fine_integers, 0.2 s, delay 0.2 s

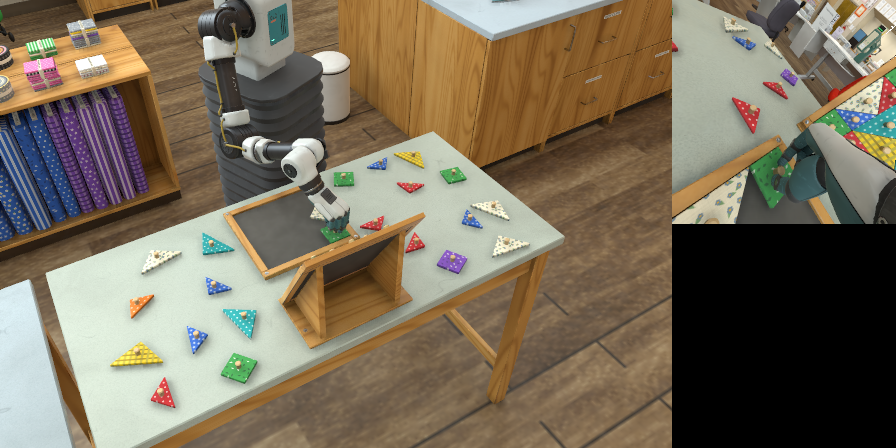R 537 -324 35, 0 0 -100, 99 11 0, 5, tips 15 30 125, 16 57 125, 7 44 66, -10 41 59, -21 41 53. Base. Camera 1312 -1281 1182, -46 57 -68, 79 61 -2
53703,-32430,3474,-20996,-23338,-33,532,1481,3026,12477,1617,5728,12544,667,4387,6596,-968,4115,5930,-2130,4105,5330,0,0,0

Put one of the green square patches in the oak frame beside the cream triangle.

53877,-32493,5173,-21085,-23237,-36,2410,1492,2079,12472,1504,7213,12535,668,4486,7032,-967,4011,6461,-2130,3905,5630,3,1,0
